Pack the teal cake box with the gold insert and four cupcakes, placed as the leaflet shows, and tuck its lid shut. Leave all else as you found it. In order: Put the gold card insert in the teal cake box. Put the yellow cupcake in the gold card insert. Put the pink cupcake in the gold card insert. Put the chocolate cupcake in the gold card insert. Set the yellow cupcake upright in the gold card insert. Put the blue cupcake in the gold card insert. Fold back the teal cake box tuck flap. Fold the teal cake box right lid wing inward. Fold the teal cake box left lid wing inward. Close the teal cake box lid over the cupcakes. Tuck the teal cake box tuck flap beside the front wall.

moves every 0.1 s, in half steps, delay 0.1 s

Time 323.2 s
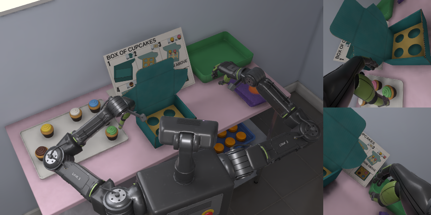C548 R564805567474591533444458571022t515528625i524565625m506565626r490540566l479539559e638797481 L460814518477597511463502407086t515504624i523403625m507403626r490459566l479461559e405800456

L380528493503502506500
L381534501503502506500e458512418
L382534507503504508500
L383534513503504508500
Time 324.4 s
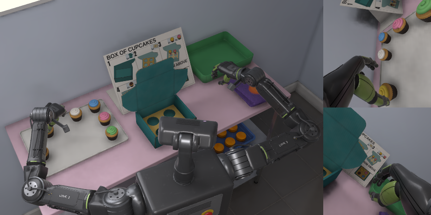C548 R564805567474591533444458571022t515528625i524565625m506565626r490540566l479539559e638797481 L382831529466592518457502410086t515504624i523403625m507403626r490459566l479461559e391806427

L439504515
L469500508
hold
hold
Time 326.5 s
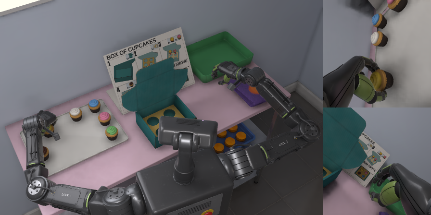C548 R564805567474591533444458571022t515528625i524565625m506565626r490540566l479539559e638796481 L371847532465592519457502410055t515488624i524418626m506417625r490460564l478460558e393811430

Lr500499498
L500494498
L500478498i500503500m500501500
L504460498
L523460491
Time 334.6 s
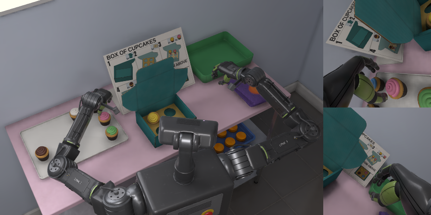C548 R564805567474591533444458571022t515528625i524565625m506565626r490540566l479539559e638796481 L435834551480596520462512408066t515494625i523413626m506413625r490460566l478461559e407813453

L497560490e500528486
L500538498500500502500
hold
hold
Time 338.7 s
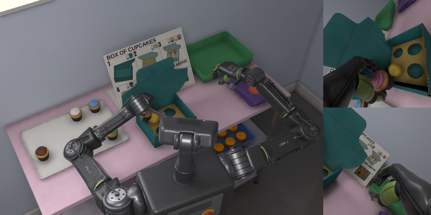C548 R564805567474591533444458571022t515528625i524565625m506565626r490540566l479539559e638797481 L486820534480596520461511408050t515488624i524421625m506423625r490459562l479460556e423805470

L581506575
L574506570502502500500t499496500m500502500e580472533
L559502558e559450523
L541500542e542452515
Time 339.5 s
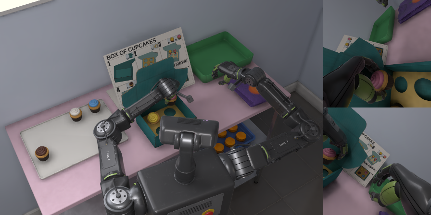C548 R564805567474591533444458571022t515528625i524565625m506565626r490540566l479539559e638796481 L511822557480596520460511409049t514487625i524421625m506423626r490459562l479460556e448794482

L499528506502502498500e498500500
L502560514e494500497
L499578510e494502497
Re500498500 L498582502502500500500e498516498
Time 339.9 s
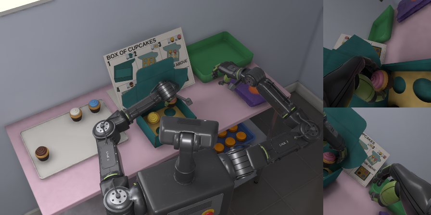C548 R564805567474591533444458571022t515528625i524565625m506565626r490540566l479539559e638796481 L511829558481596521459512409049t514487625i524422625m506423626r490459562l479460556e447794481

L496570498t501496500i500502500
L496550496
L495528493
L495510491
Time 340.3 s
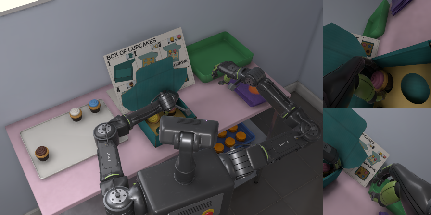C548 R564805567474591533444458571022t515528625i524565625m506565626r490540566l479539559e638796481 L511845559481596522459512410049t515487625i524422625m506424626r490459562l479460556e447799481

hold
hold
hold
Lt501499500
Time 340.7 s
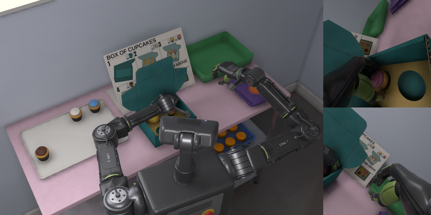C548 R564805567474591533444458571022t515528625i524565625m506565626r490540566l479539559e638796481 L510846558481596522459512410048t515486625i524421625m506423626r490459562l479460556e446800481

Lt500499500i500501500m500501500
Lt500501500i500499500m500499500
L500500496t500504500i500496500m500496500
Lt500506500i500494500m500495500
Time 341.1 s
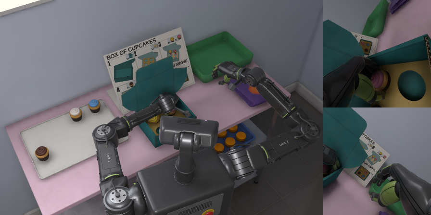C548 R564805567474591533444458571022t515528625i524565625m506565626r490540566l479539559e638796481 L510846558481596521459512409049t514486625i524421626m507423626r490459562l479460556e446800481

Lt500510500i500493500m500490500r500500502l500500502
Lt501510500i500496500m500493500l500501502
Lt501510500r500500502l500501503
Lt502508500r500500502
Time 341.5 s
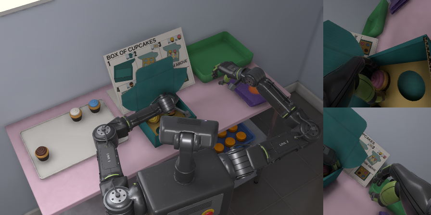C548 R564805567474591533444458571022t515528625i524565625m506565626r490540566l479539559e638796481 L510846558481596521459512410061t513491625i524414626m507415626r490459563l478460557e446800481

Lt503507499m499497499r500500502
hold
hold
L498496498t503504500
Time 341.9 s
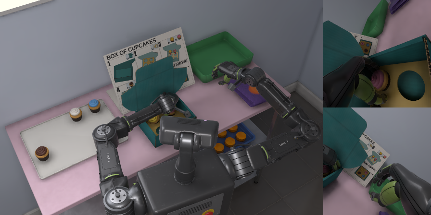C548 R564805567474591533444458571022t515528625i524565625m506565626r490540566l479539559e638796481 L510846558481596521459512410066t514495624i524414626m506415625r490459565l478461559e446800481

L498468498
L496438496t503502500m500497500
L488436487t499496501
L475450475t498494501m500500501
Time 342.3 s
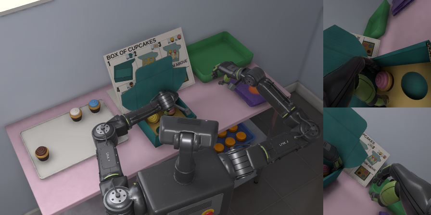C548 R564805567474591533444458571022t515528625i524565625m506565626r490540566l479539559e638796481 L510840558481596522459512410070t517499624i524414626m506412625r490459565l478461559e445797481

L451456455m500502501e439474481
L428458438t499497500m500502500e416474469
L413460429498502500500e406478456
L407460426496504500500
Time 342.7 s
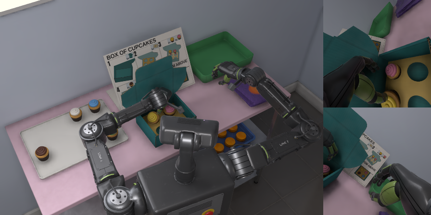C548 R564805567474591533444458571022t515528625i524565625m506565626r490540566l479539559e638796481 L500830549481596522459513410065t515493625i524414626m506413626r490459565l478461559e432792476

L403460426494504503500
L401464427494504503500
L400468431494506501500
L396472433494506501500e422486412
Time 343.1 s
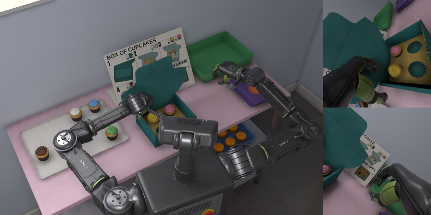C548 R564805567474591533444458571022t515528625i524565625m506565626r490540566l479539559e638796481 L479822533481596520457510411064t515493625i524414626m506413625r490459565l478461559e412788463

L390480438494506503500
L387486444494506503500
L386494451494506503500
L382500455494506503500
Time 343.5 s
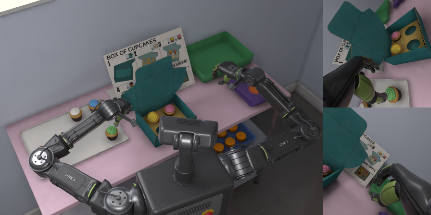C548 R564805567474591533444458571022t515528625i524565625m506565626r490540566l479539559e638796481 L455818520480596518452507412064t515493625i524414626m506413625r490459565l478461559e396787442

L381508461494504503500
L380514467496504500500e476508414
L378520472494506501500e483508421
L378522474494506503500e489508437
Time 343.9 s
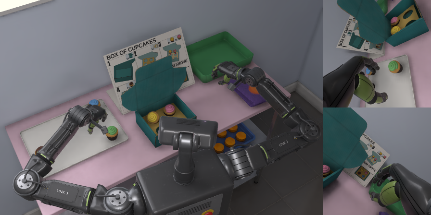C548 R564805567474591533444458571022t515528625i524565625m506565626r490540566l479539559e638796481 L429819512480597515449503414064t515493625i524414626m506413625r490459565l478461559e388790421

L380524475496506502500
L382524475496504502500
L382526471496504502500
L382524469496504504500
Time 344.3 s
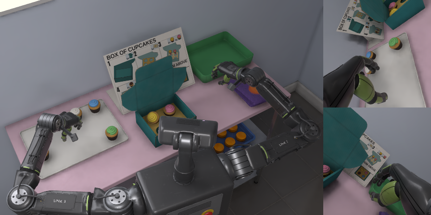C548 R564805567474591533444458571022t515528625i524565625m506565626r490540566l479539559e638796481 L403825507480597513445499416064t515493625i524414626m506413625r490459565l478461559e386792409

L384522469496504504500
L392520470498504502500
L415516475
L439512481498502502500
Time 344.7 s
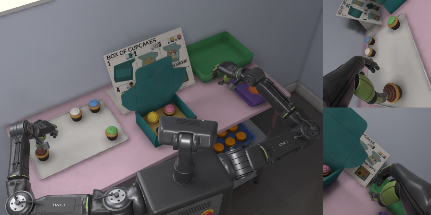C548 R564805567474591533444458571022t515528625i524565625m506565626r490540566l479539559e638796481 L377830500479597511443497418064t515493625i524414626m506413625r490459565l478461559e386794405

L469502489
hold
hold
hold
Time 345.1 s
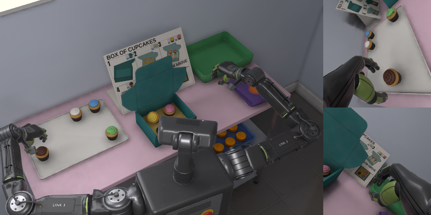C548 R564805567474591533444458571022t515528625i524565625m506565626r490540566l479539559e638796481 L369832498478597511442496419064t515493625i524414626m506413625r490459565l478461559e386794405

L502498498
hold
L502500498
hold
hold
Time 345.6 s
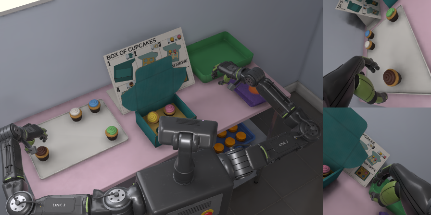C548 R564805567474591533444458571022t515528625i524565625m506565626r490540566l479539559e638796481 L369832498478597511442496419064t515493625i524414626m506413625r490459565l478461559e386794405

L502498498
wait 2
L513524505t500505500i500495500m500496500e500498496
L521550510
L515560506t500504500
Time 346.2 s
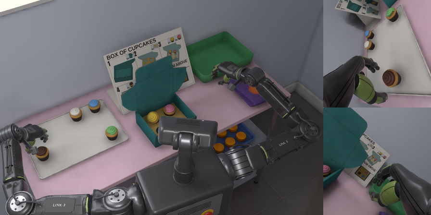C548 R564805567474591533444458571022t515528625i524565625m506565626r490540566l479539559e638796481 L370835498478597510442496419065t515493625i524413626m506413625r490459565l478461559e386794405

L504560502
L500536498
hold
hold
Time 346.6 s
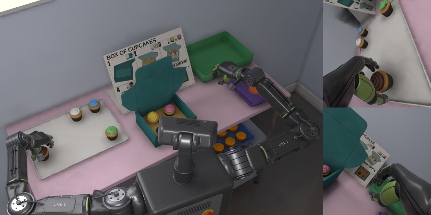C548 R564805567474591533444458571022t515528625i524565625m506565626r490540566l479539559e638796481 L372847500478597510442495419073t515497625i524409626m506409625r490459565l478461559e386797405

hold
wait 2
Lt500489500i500511500m500512500
hold
Lt500490500i500511500m500512500
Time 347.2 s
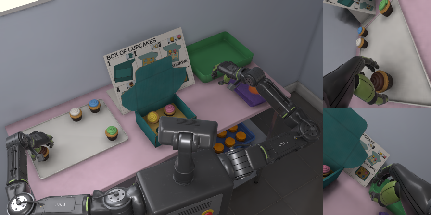C548 R564805567474591533444458571022t515528625i524565625m506565626r490540566l479539559e638796481 L372846499478597511442496419069t515496625i524411626m506411625r490459565l478461559e386797405

Lt500497500m500505500
Lt500500499i500501500m500501500
Lt500498500r500500499l501500499
Lt500496500i499501500m500501500r500500498l501499498
Lt500495500i499502500m500502500r500500497
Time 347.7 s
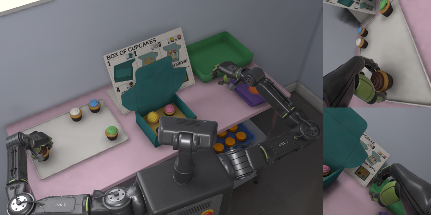C548 R564805567474591533444458571022t515528625i524565625m506565626r490540566l479539559e638796481 L372846499478597511442496419054t515490624i524420626m506420625r490459565l479461559e386797405

Ll500500498
Lr500500498
Ll500500499
L502488498
L502468498
L512458503
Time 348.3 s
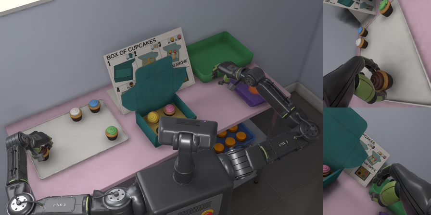C548 R564805567474591533444458571022t515528625i524565625m506565626r490540566l479539559e638796481 L372846499478597510442496419053t515488624i523420626m506421626r490459562l479460556e386797405

L535464506
L562474513498498500500
L585474519t500496500i500503500m500503500
L599474523
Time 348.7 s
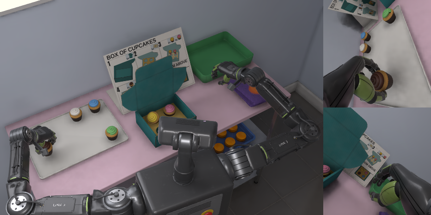C548 R564805567474591533444458571022t515528625i524565625m506565626r490540566l479539559e638796481 L379839501478597510443495418052t515488624i523420626m506421626r490459562l479460556e386795405

L605474524
L609472524502498500500e502490532
L609472524e503486540
L609472524500498498500e506488552
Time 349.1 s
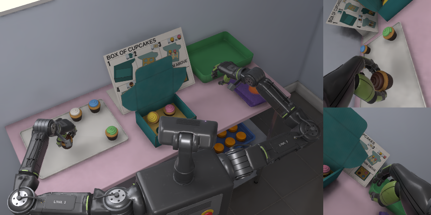C548 R564805567474591533444458571022t515528625i524565625m506565626r490540566l479539559e638796481 L402833507477597510443495418051t515488625i523421626m506422626r490459562l479460556e386794410

L609474524e509490561
L610472526500498498500
L608474526
L610474526502498500500
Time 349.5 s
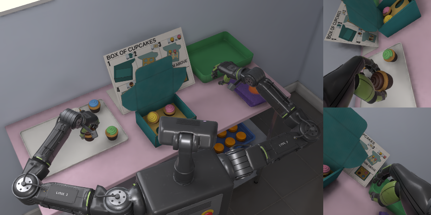C548 R564805567474591533444458571022t515528625i524565625m506565626r490540566l479539559e638796481 L426828512477597509445495417051t515488625i523421626m506422626r490459562l479460556e388792423

L609474524
L607476524500498500500
L607478524e546474583
L607480524500498498500
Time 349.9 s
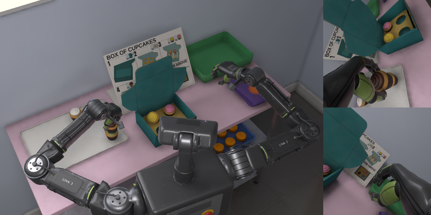C548 R564805567474591533444458571022t515528625i524565625m506565626r490540566l479539559e638796481 L450823518477597509446495416051t515488625i523422626m506422626r490459562l479460556e395789441

L607482524502496498500
L609488524
L610494526
L605500524500500500500t499495500m500503499e580486567
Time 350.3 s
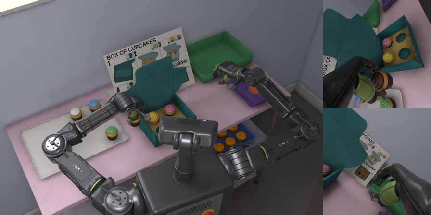C548 R564805567474591533444458571022t515528625i524565625m506565626r490540566l479539559e638796481 L475819524477597509448495415050t515488625i523422626m506422626r490459562l479460556e409784459

L599508521500498500500e581490559
L585510519e572494546
L564510513
L539506506
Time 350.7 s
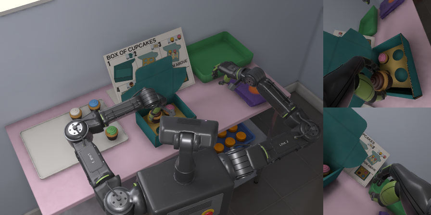C548 R564805567474591533444458571022t515528625i524565625m506565626r490540566l479539559e638796481 L497821530477597508449495414050t514487625i523422626m506423625r490459562l479460556e426782472

L514502500
hold
hold
hold
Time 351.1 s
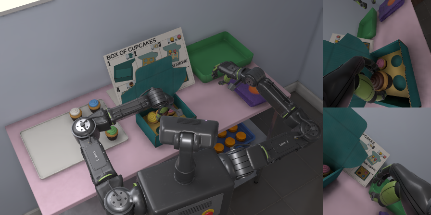C548 R564805567474591533444458571022t515528625i524565625m506565626r490540566l479539559e638796481 L502822531477597508449495414049t514487625i523422626m506423625r490459562l479460556e430782475

hold
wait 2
L498496496
hold
hold
